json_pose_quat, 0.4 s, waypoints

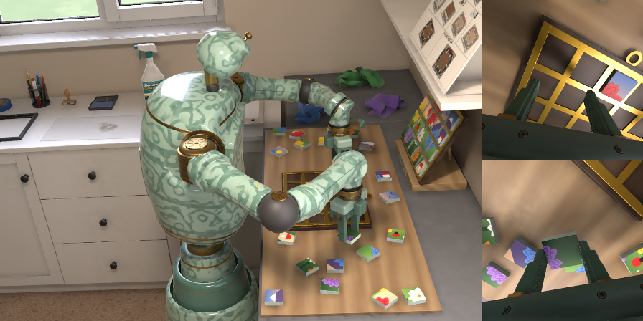R 468 -223 72, 0 -1 -100, 58 82 -1, 46. L 444 125 76, -1 -2 -100, 32 -95 2, 64. Base. Camera 433 -1595 1099, -15 85 -50, 99 13 -8
{"right": {"position": [0.468, -0.223, 0.072], "rotation": [0.003, 0.302, 0.953, -0.007], "gripper": 0.046}, "left": {"position": [0.444, 0.125, 0.076], "rotation": [0.011, 0.987, 0.163, -0.004], "gripper": 0.064}, "base": [0.000, 0.000, 0.000]}

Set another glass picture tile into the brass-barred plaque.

{"right": {"position": [0.403, -0.086, 0.072], "rotation": [0.001, 0.174, 0.985, -0.003], "gripper": 0.043}, "left": {"position": [0.387, 0.253, 0.075], "rotation": [0.006, 0.944, 0.329, -0.005]}}
